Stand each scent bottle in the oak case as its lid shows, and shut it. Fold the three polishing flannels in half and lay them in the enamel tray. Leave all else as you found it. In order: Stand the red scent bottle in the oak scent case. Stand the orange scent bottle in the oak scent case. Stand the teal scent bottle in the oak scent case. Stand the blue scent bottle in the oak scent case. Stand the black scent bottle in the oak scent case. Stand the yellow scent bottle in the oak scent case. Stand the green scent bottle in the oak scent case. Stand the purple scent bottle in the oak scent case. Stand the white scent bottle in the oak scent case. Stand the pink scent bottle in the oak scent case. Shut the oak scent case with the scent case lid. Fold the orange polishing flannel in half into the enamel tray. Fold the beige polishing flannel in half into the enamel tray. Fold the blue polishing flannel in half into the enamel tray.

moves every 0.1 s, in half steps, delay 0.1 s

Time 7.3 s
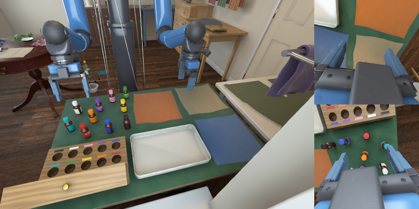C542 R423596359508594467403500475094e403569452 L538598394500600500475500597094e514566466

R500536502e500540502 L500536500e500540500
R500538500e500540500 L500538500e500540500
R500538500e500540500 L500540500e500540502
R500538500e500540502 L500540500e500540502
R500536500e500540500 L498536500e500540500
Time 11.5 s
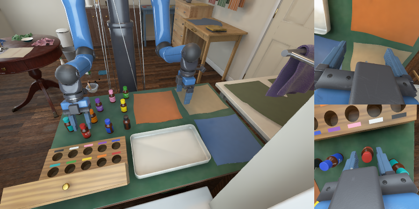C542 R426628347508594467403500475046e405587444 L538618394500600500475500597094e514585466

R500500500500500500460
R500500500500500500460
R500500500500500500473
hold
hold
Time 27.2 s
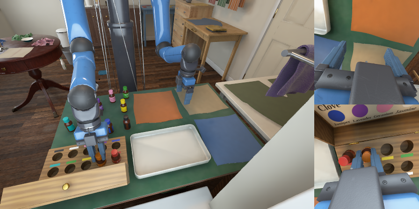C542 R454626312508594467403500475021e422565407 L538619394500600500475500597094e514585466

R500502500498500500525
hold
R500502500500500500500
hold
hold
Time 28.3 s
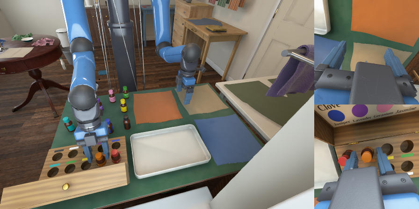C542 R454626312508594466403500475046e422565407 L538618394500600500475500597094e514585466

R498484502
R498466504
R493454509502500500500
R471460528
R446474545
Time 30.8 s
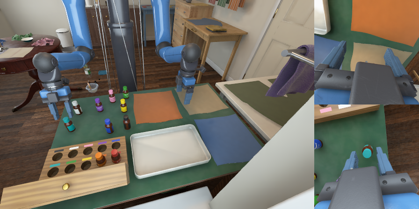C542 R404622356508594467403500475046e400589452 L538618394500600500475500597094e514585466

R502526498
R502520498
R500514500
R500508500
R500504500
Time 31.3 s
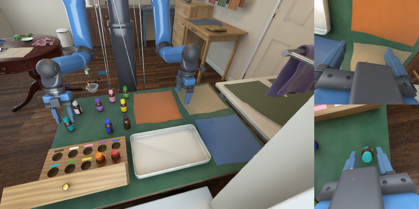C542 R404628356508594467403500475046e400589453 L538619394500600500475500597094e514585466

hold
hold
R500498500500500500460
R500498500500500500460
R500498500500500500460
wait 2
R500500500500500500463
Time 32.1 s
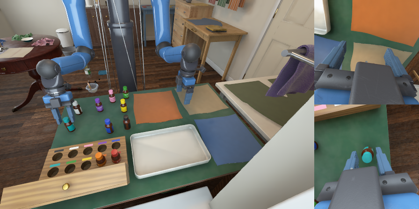C542 R404628356508594467403500475037e400589453 L538619394500600500475500597094e514585466

hold
hold
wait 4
R500492502
R500482502
R500466500
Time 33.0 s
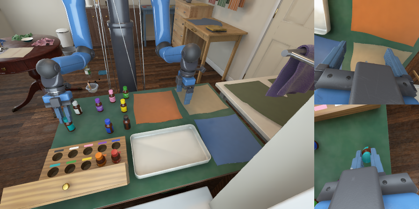C542 R404627356508594467403500475021e400589453 L538619394500600500475500597094e514585466

R500452498
R501438488
R504434474
R508452453
R512474431
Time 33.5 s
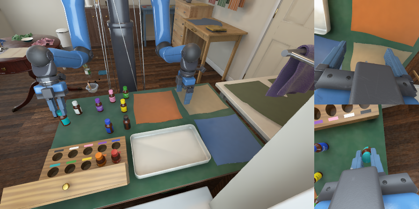C542 R405612352508594467403500475021e400588447 L538618394500600500475500597094e514585466

R515490421
R515496419
R515498419
R515498421498502500500
R515498421
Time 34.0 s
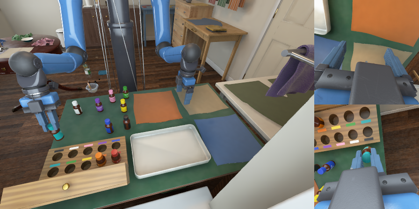C542 R409611330508594468403500475021e401581427 L538619394500600500475500597094e514585466

R515498419
R513498419
R513500423
R512508435
R509518449
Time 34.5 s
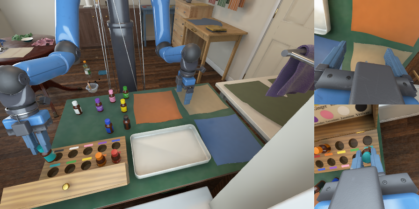C542 R413611308508594467403500476021e403569408 L538619394500600500475500597094e514585466

R505526468
R503528486
R502522498
R500514502
R500508502
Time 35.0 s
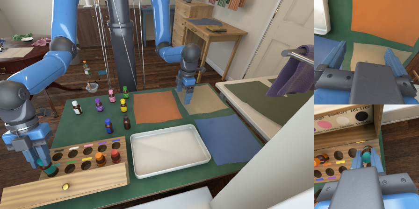C542 R414617302508594467403500476021e404563401 L538619394500600500475500597094e514585466

hold
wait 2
R500500500
R500502498498498502500
R500504498
R500508500500500500500
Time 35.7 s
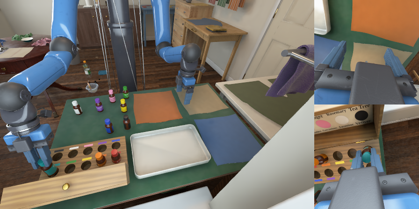C542 R414618302508594466403499475021e404563401 L538619394500600500475500597094e514585466

R500510500
R500508500
R500508502
R500508502
R500510502
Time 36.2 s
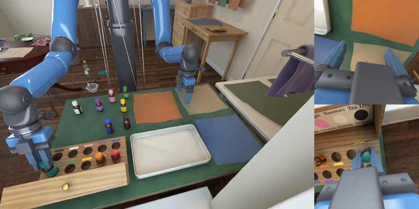C542 R414621302508594466403499475021e404563401 L538619394500600500475500597094e514585466

R500510500
R500510500
R500508500
R500508500
R500508500
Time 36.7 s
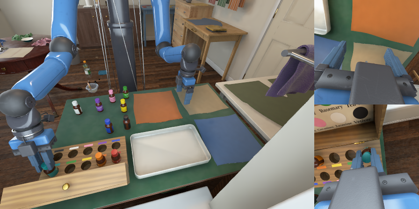C542 R414624302508594466403499475021e404563401 L538619394500600500475500597094e514585466

R500508502
R500508502
R500508502
hold
hold
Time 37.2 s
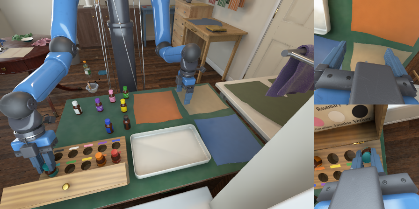C542 R414626302508594466403499475021e404563401 L538618394500600500475500597094e514585466

hold
R500500500
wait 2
R500500500
R500498500
hold
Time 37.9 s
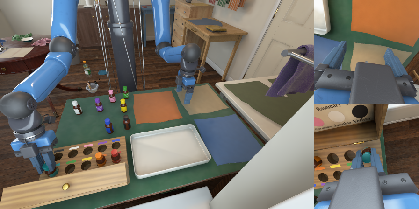C542 R414626302508594466403499475021e404563401 L538619394500600500475500597094e514585466

hold
hold
R500500502500500500525
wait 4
R500498500
hold
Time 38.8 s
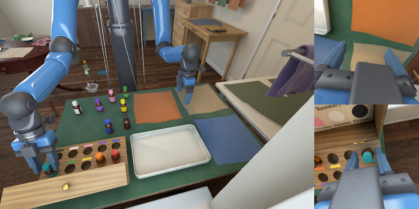C542 R414626302508594466403499475046e404563401 L538619394500600500475500597094e514585466

hold
R500498500
R500494500
R500486502
R502470504
R505456509
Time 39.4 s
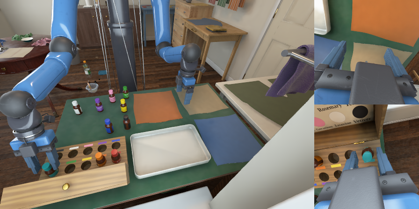C542 R414625302508594466403499475046e404563401 L538619394500600500475500597094e514585466

R521458530
R539472556
R548488571
R550496573
R550500575
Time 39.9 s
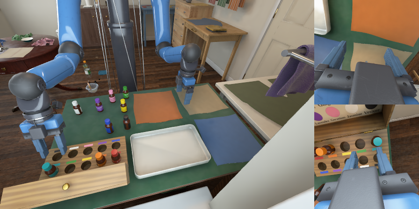C542 R420616310508594466403499475046e407572411 L538619394500600500475500597094e514585466

R552502575
R552502575
R552502575
R552502575
R552500575
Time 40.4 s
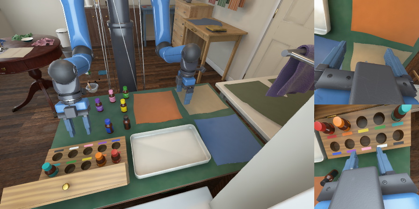C542 R435616333508594466403499475046e411581428 L538619394500600500475500597094e514585466

R550500575502500498500
R548504571
R539514556
R526522541
R514524521
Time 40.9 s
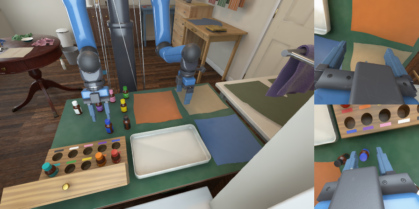C542 R448617352508594467403500476046e412586441 L538618394500600500475500597094e514585466

R505522509
R502512502
R500504500
hold
hold
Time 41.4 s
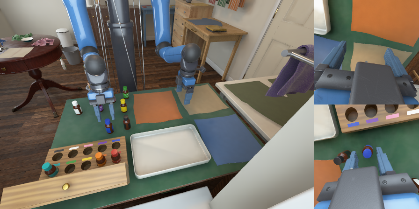C542 R450622355508594467403500475046e411587444 L538619394500600500475500597094e514585466

R500512498
R500526498
R500526498
R500520498
R500512500
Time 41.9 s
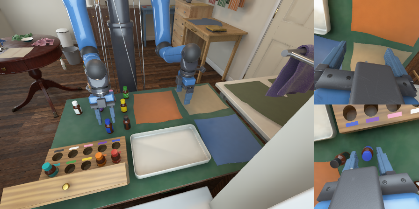C542 R450626355508594467403500475046e411587444 L538619394500600500475500597094e514585466

R500508500
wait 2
R500498500500500500460
R500500500500500500460
R500500500500500500460
hold
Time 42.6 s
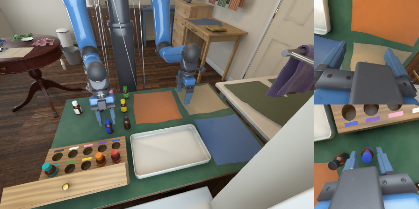C542 R450628354508594467403500475046e411587444 L538619394500600500475500597094e514585466

R500498502500500500460
hold
R500500500
hold
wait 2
R500490500
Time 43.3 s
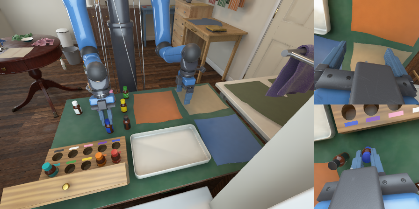C542 R450628355508594467403500475021e411587444 L538618394500600500475500597094e514585466

R500482500
R500470500
R500456498
R507444489
R514440475
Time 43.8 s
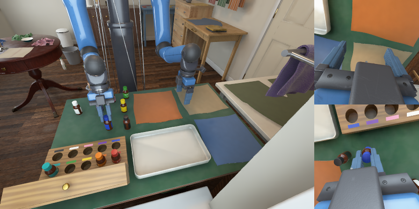C542 R450620354508594467403500475021e411586443 L538618394500600500475500597094e514585466

R524458456
R532480439
R536492433498498500500
R536498435
R531502445498500500500
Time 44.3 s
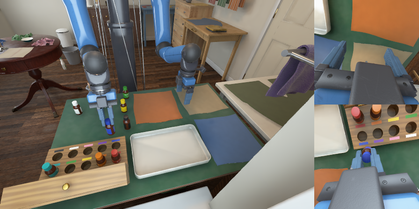C542 R458613340508594467403500475021e418580429 L538619394500600500475500597094e514585466

R524508454
R517516469
R510522483
R505520492
R500512498
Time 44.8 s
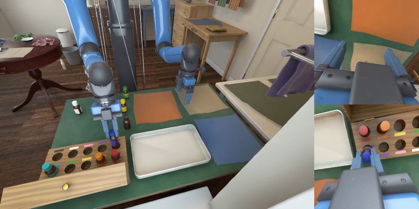C542 R464617330508594467403500475021e423575420 L538619394500600500475500597094e514585466

hold
hold
hold
R500502500
R500504502502500500500
R500506502
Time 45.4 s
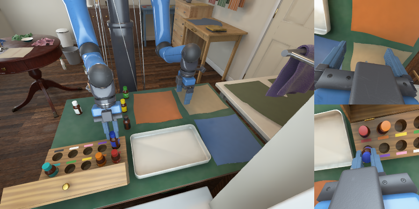C542 R464618330509594466403500475021e423575421 L538619394500600500475500597094e514585466

R500508500
R500510500
R500508500
R500508502
R500510502
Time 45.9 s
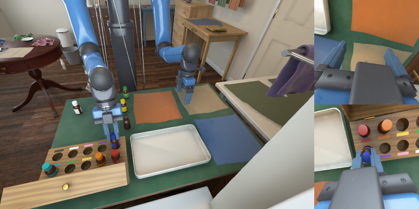C542 R464621330508594467403500475021e423575420 L538619394500600500475500597094e514585466

R500510502
R500508500
R500508500
R500508500
R498510502
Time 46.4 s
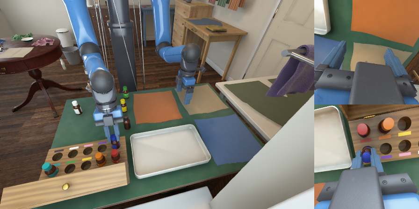C542 R464623330508594467403500475021e423575421 L538619394500600500475500597094e514585466

R498510502
R500510500
R500510500
R500506500
R500498500
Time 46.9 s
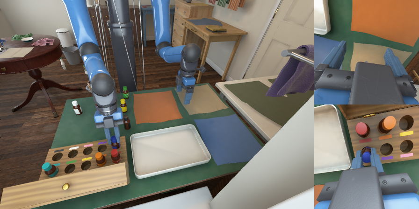C542 R464626330508594467403500475021e423575421 L538618394500600500475500597094e514585466

hold
hold
hold
hold
hold
